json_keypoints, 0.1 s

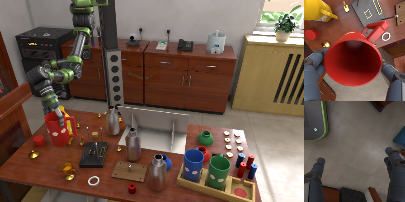R 393 -174 749, 21 3 -98, 97 14 21, 126, tips 0 -75 146, 12 74 147, -12 74 147. L 335 828 1067, 0 0 -100, -51 86 0, 87, tips 0 50 145, 12 -54 147, -12 -53 147. Base. Camera 216 1852 1746, -31 -80 -52, -94 35 1
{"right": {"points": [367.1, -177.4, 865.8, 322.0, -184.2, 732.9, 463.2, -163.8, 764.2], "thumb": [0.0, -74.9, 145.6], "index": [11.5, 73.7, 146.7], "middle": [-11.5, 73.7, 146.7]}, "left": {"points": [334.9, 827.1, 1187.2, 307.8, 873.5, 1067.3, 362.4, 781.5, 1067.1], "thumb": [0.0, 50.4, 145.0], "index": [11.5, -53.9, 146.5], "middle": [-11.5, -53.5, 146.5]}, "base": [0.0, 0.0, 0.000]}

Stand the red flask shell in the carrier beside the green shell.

{"right": {"points": [367.0, -177.4, 865.8, 322.0, -184.3, 732.9, 463.2, -163.8, 764.3], "index": [11.5, 73.6, 146.8], "middle": [-11.5, 73.6, 146.8]}, "left": {"points": [271.5, 845.0, 1220.7, 239.4, 879.1, 1100.9, 301.6, 811.1, 1100.4], "thumb": [0.0, 14.2, 138.7], "index": [11.5, -21.9, 143.6], "middle": [-11.5, -21.5, 143.6]}}
